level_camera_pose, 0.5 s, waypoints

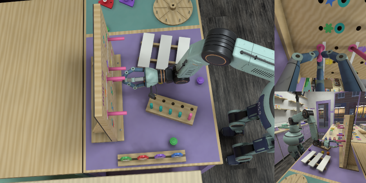R -130 1248 523, -100 3 -6, -5 -86 50, 7, tips 0 -13 144, 9 5 143, -10 5 143. Base. Camera 1368, -6 94 35, 100 6 0
R468812381400503494495414550007t500500500i500500500m500500500 B500500500

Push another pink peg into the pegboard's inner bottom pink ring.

R467812381400503494495413550013t500497500i502501501m498501500
